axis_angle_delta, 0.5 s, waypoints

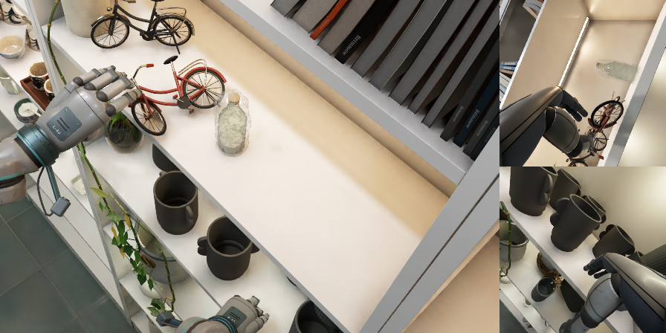R 409 -123 40, 0 0 -100, 100 0 0, 93, tips 15 -10 122, 21 103 119, 4 105 123, -13 105 119, -28 101 98. L 480 154 436, 90 12 -41, -42 45 -79, 30, tips 15 -25 122, 21 -70 123, 4 -70 123, -12 -70 120, -28 -72 108. Camera 95 -308 1098, 50 29 -82, 58 -81 7

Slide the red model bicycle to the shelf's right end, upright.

right position: 0.0 0.0 0.0
left position: 2.7 -0.1 -1.5; rotation: 0.23 0.28 0.93 0.9; gripper: 2.9; thumb: 0.0 0.0 -0.1; index: 0.0 0.0 0.0; middle: 0.0 0.1 0.0; ring: 0.0 0.0 0.0; little: 0.0 0.0 0.0
